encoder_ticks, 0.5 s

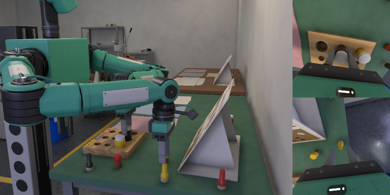R joints 81 49 -84 94 -96 89 -136, 629 -296 888, 1 0 -100, 0 -100 0, 40. L joints 75 12 -87 113 76 -95 99, 414 -53 865, 1 1 -100, -2 -100 -1, 41. Torso joints 586. Base. Camera 803 -1066 1250, -28 94 -22, 96 28 -2
2969,2607,1092,3113,953,3061,504,40,2906,2186,1054,3333,2914,962,3174,41,586,0,0,2048

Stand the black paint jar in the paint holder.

2969,2607,1092,3113,953,3061,504,40,2894,2187,1043,3329,2898,972,3170,36,586,0,0,2048
